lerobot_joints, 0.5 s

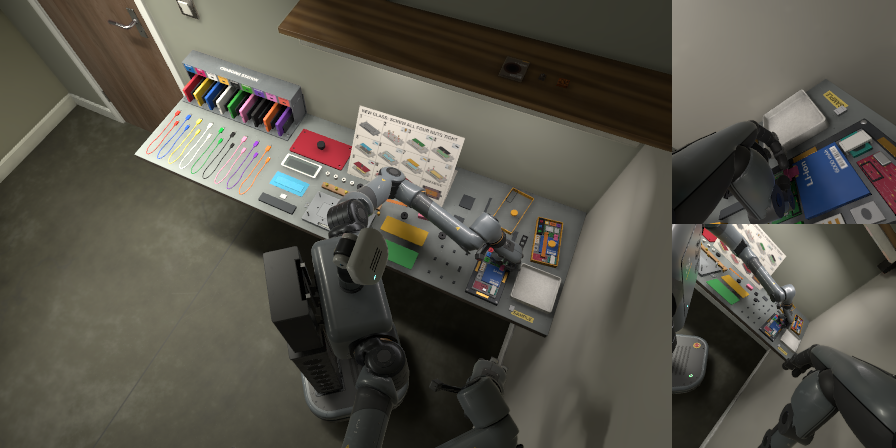R joints 95 142 -62 125 -44 91 144, 276 -317 1180, -4 -24 -97, 65 73 -21, 96, tips 17 -13 122, 29 106 123, 6 107 125, -18 107 121. L joints 39 48 -49 113 41 -64 35, 579 79 830, -1 -1 -100, -87 50 0, 1, tips 17 -32 108, 25 -56 109, 6 -45 66, -13 -42 58. Torso joints 579. Base. Camera 14 -427 2304, 2 48 -88, 98 -20 -8
{"right_j1.pos": 95.4, "right_j2.pos": 141.6, "right_j3.pos": -61.9, "right_j4.pos": 124.8, "right_j5.pos": -44.3, "right_j6.pos": 91.2, "right_j7.pos": 143.7, "right_grip.pos": 100, "right_thumb_x.pos": 16.9, "right_thumb_y.pos": -12.7, "right_thumb_z.pos": 121.9, "right_index_x.pos": 29.1, "right_index_y.pos": 106.0, "right_index_z.pos": 123.5, "right_middle_x.pos": 5.6, "right_middle_y.pos": 107.0, "right_middle_z.pos": 124.6, "right_ring_x.pos": -18.0, "right_ring_y.pos": 106.8, "right_ring_z.pos": 121.1, "left_j1.pos": 38.6, "left_j2.pos": 48.5, "left_j3.pos": -49.4, "left_j4.pos": 113.0, "left_j5.pos": 41.5, "left_j6.pos": -63.7, "left_j7.pos": 34.8, "left_grip.pos": 1, "left_thumb_x.pos": 16.6, "left_thumb_y.pos": -32.3, "left_thumb_z.pos": 107.7, "left_index_x.pos": 24.7, "left_index_y.pos": -55.5, "left_index_z.pos": 109.0, "left_middle_x.pos": 5.6, "left_middle_y.pos": -44.7, "left_middle_z.pos": 65.5, "left_ring_x.pos": -13.4, "left_ring_y.pos": -42.0, "left_ring_z.pos": 58.2, "t1.pos": 579.1, "forward.pos": 0.0, "left.pos": 0.0, "turn_left.pos": 0.0}

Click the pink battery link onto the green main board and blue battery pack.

{"right_j1.pos": 95.0, "right_j2.pos": 140.9, "right_j3.pos": -61.7, "right_j4.pos": 124.5, "right_j5.pos": -44.5, "right_j6.pos": 91.1, "right_j7.pos": 143.9, "right_grip.pos": 100, "right_thumb_x.pos": 16.8, "right_thumb_y.pos": -12.7, "right_thumb_z.pos": 121.9, "right_index_x.pos": 29.1, "right_index_y.pos": 105.9, "right_index_z.pos": 123.5, "right_middle_x.pos": 5.6, "right_middle_y.pos": 107.0, "right_middle_z.pos": 124.6, "right_ring_x.pos": -18.0, "right_ring_y.pos": 106.8, "right_ring_z.pos": 121.1, "left_j1.pos": 38.0, "left_j2.pos": 47.8, "left_j3.pos": -50.1, "left_j4.pos": 111.3, "left_j5.pos": 41.2, "left_j6.pos": -62.5, "left_j7.pos": 34.1, "left_grip.pos": 0, "left_thumb_x.pos": 19.0, "left_thumb_y.pos": -47.3, "left_thumb_z.pos": 100.7, "left_index_x.pos": 23.7, "left_index_y.pos": -41.5, "left_index_z.pos": 100.0, "left_middle_x.pos": 5.6, "left_middle_y.pos": -44.7, "left_middle_z.pos": 63.4, "left_ring_x.pos": -13.5, "left_ring_y.pos": -43.0, "left_ring_z.pos": 57.1, "t1.pos": 578.6, "forward.pos": 0.0, "left.pos": 0.0, "turn_left.pos": 0.0}
